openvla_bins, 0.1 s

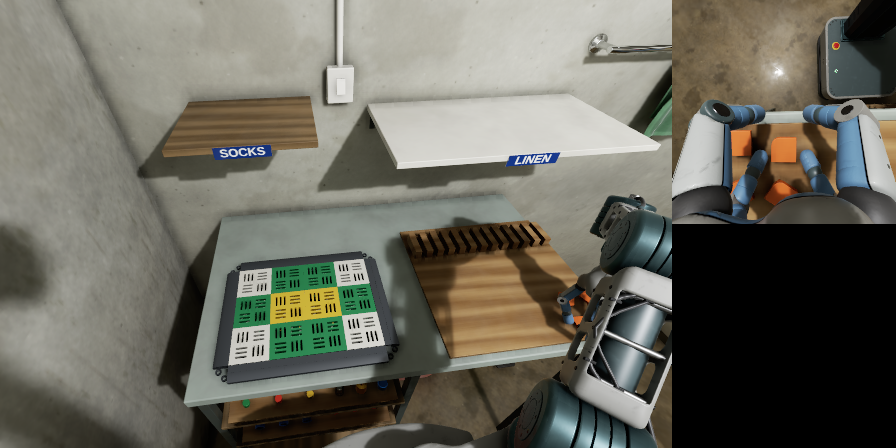R 607 241 743, 3 91 42, -77 -25 59, 71, tips 0 -45 157, 45 0 157, 0 45 158, -45 0 157. Base. Camera 1541, 0 -74 -67

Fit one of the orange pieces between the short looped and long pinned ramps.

128 128 128 128 128 128 113 128 128 128 128 128 128 128 128 128 128 128 128 128 128 128
